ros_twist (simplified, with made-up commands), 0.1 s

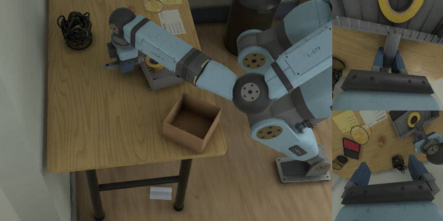R 650 0 299, 0 0 -100, 0 100 0, 94. L 700 177 38, 0 0 -100, -35 94 0, 22. Camera 634 1045 1011, -5 -58 -81, -100 1 5

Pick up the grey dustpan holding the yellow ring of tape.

right_twist: {linear: {x: 0.000, y: 0.000, z: 0.000}, angular: {x: 0.00, y: 0.00, z: 0.00}}
right_gripper: {position: 0.094}
left_twist: {linear: {x: 0.000, y: 0.000, z: 0.000}, angular: {x: 0.00, y: 0.00, z: 0.00}}
left_gripper: {position: 0.015}
